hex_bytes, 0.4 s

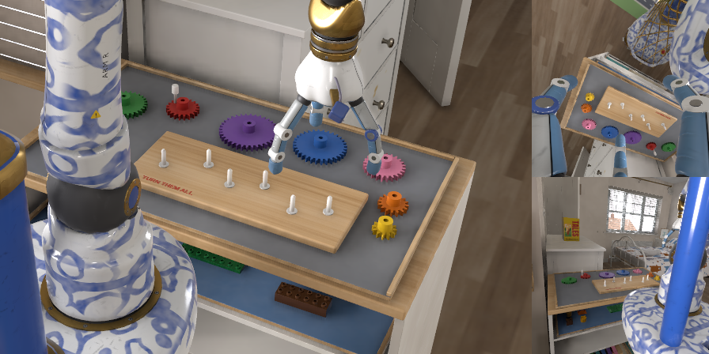R 110 691 979, 0 100 0, -89 0 45, 132, tips 0 -74 147, 64 37 147, -64 37 147. Base. Camera 963, 3 61 80, 100 -5 0

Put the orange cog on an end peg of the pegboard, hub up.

3EB74AA057ED7F891043380085380377C7BA8038847BA8037FB8037FF
